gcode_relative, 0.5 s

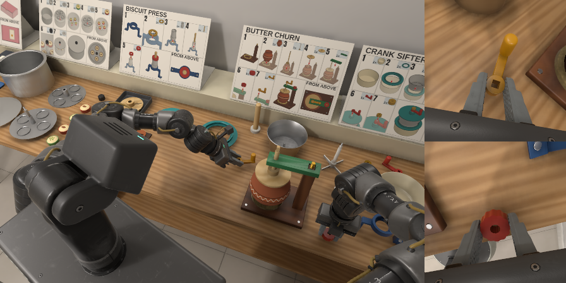R 552 -285 37, 0 0 -100, 20 -98 0, 36. L 629 103 44, 52 -48 -71, -67 -74 1, 23. Camera 5 -251 931, 54 41 -74, 60 -80 -1

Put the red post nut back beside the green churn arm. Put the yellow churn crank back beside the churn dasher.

T1 G91 G1 X-2.3 Y-4.4 Z102.4 A0.0 B-0.4 C37.4 S0.0
T2 G91 G1 X-42.6 Y-17.9 Z119.8 A0.2 B-0.2 C-11.3 S0.0
